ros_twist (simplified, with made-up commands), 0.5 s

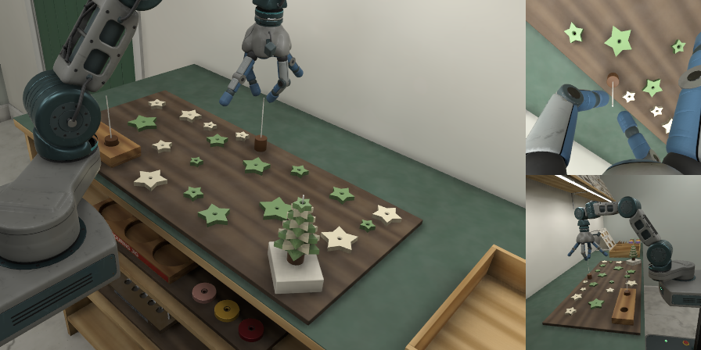R 616 -7 163, 0 0 -100, 0 100 0, 24, tips 0 -21 157, 124 0 138, 0 22 158, -124 0 138. Base. Camera -202 -710 639, 64 54 -54, 67 -74 6

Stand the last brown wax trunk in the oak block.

twist: {linear: {x: 0.001, y: -0.001, z: -0.168}, angular: {x: 0.00, y: 0.00, z: 0.00}}
gripper: {position: 0.024}
thumb: {thumb_x: 0.000, thumb_y: 0.000, thumb_z: 0.000}
index: {index_x: 0.000, index_y: 0.000, index_z: 0.000}
middle: {middle_x: 0.000, middle_y: 0.000, middle_z: 0.000}
ring: {ring_x: 0.000, ring_y: 0.000, ring_z: 0.000}
cmd_vel: {linear: {x: 0.000, y: 0.000}, angular: {z: 0.000}}
